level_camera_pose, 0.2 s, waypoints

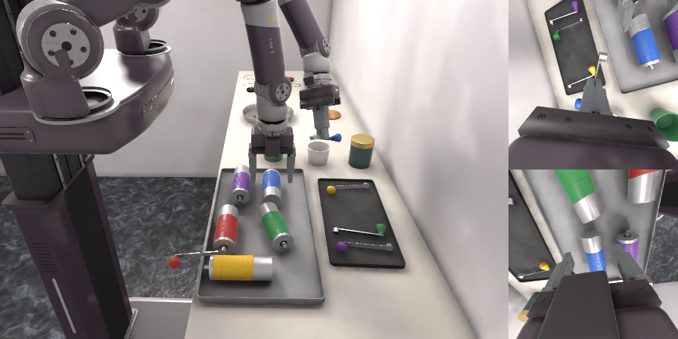R 39 485 779, 0 100 0, -100 0 2, 78. L 176 426 887, 8 86 -50, -81 35 46, 1. Base. Camera 576, 0 51 86, 100 1 0
R510621445500600500400500502078 L544606472508586450419535546001 B500500500

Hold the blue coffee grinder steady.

R510623455501600500400501502078 L538606481511581443405525518000
